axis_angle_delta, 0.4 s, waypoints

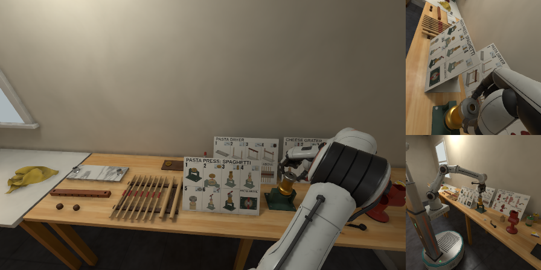R 441 -455 227, 0 0 -100, 83 56 0, 30, tips 21 32 177, 22 104 177, 9 63 93, -14 59 83, -31 58 75. Base. Camera 26 130 813, 82 -23 -53, -27 -96 0

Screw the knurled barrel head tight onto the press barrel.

position: 0.0 0.1 -0.3; rotation: -0.01 -0.01 -1.00 19.8; gripper: 1.6; thumb: 0.1 0.6 -0.1; index: 0.0 -0.1 0.0; middle: 0.0 0.0 0.6; ring: 0.0 -0.1 0.5; little: 0.1 -0.2 0.5
base: 0.0 0.0 0.0
